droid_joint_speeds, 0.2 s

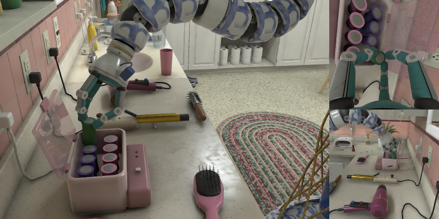R joints 11 9 -17 22 -11 -26 18, 909 -43 144, 59 28 -75, 76 -50 41, 23, tips 0 -24 146, 9 5 141, -21 12 146. Torso joints 731. Camera 987 580 458, -35 -83 -44, -92 39 0

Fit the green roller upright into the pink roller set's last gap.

[0.04, -0.01, 0.02, -0.05, 0.06, 0.07, -0.02, 0.94, 0.000, 0.000, 0.000, 0.000, 0.000, 0.000, 0.000, 0.000, 0.000, 0.000]
